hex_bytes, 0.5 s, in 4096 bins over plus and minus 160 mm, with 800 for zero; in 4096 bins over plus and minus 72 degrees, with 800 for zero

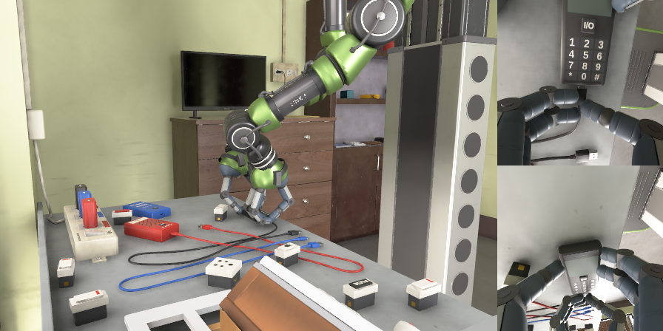R -3 264 987, 27 91 -32, 88 -10 47, 38, tips 0 -26 143, 12 30 146, -12 27 145. L 49 275 892, 1 99 11, 89 -6 45, 0, tips 0 9 129, 12 -10 131, -12 -7 131. Base. Camera 1003, 0 16 99, 100 0 0

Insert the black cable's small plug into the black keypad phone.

7C380181D800800800D258008207B780082483E80080080087C7FC80C7FF7FD7EEFFF800800800800800800800800800800800800
